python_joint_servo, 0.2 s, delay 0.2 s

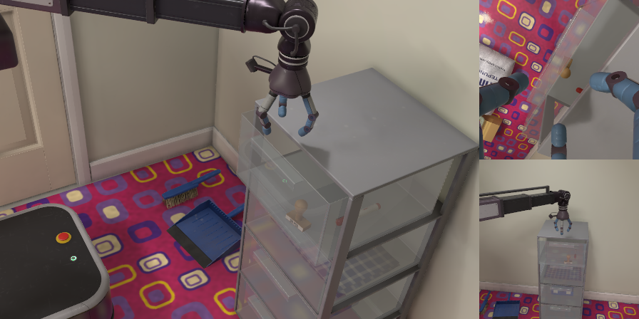R joints 42 153 153 0 -90 -42, 603 -502 293, 0 0 -100, 100 0 0, 69, tips 0 -43 147, 37 21 147, -37 21 147. Torso joints 724. Camera -43 -1296 1031, 43 64 -64, 86 -51 7
arm.servo_j([0.736, 0.153, 0.153, 0.000, -1.566, -0.741])
arm.gripper.move(0.069)
arm.move_thumb(0.000, -0.043, 0.147)
arm.move_index(0.037, 0.021, 0.147)
arm.move_middle(-0.037, 0.021, 0.147)
torso.move(0.724)

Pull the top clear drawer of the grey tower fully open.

arm.gripper.move(0.070)
arm.move_index(0.038, 0.021, 0.147)
torso.move(0.676)
